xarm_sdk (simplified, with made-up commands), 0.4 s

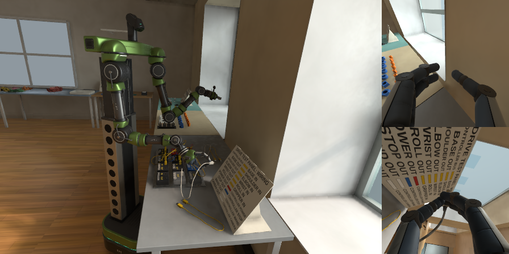R 649 -158 200, 100 -3 -4, 5 30 95, 0, tips 0 -10 144, 12 -1 144, -12 12 146. L 468 635 432, 15 93 -34, 98 -19 -9, 23, tips 0 21 145, 12 -20 146, -12 -20 146. Base. Camera 896 -1112 738, -34 88 -32, 93 37 5
right.set_servo_cartesian([649.0, -157.8, 199.5, 92.3, 17.7, 89.0])
right.set_gripper_position(0)
right.move_thumb(0.0, -9.7, 144.2)
right.move_index(11.5, -1.2, 143.9)
right.move_middle(-11.5, 12.4, 146.3)
left.set_servo_cartesian([468.5, 635.0, 432.4, -164.4, -69.4, 64.1])
left.set_gripper_position(157)
left.move_thumb(0.0, 20.6, 145.3)
left.move_index(11.5, -19.5, 146.3)
left.move_middle(-11.5, -20.1, 146.4)
base.move(0.0, 0.0, 0.0)

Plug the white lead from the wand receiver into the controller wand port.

right.set_servo_cartesian([623.6, -78.6, 197.3, 99.6, 38.0, 111.1])
right.move_thumb(0.0, -1.1, 140.5)
right.move_index(11.5, -3.6, 142.3)
right.move_middle(-11.5, -0.3, 141.2)
left.set_servo_cartesian([468.5, 634.9, 432.6, -164.3, -69.5, 64.1])
left.set_gripper_position(159)
left.move_thumb(0.0, 21.4, 145.3)
left.move_index(11.5, -19.9, 146.4)
left.move_middle(-11.5, -19.5, 146.3)
base.move(0.0, -0.1, 0.0)
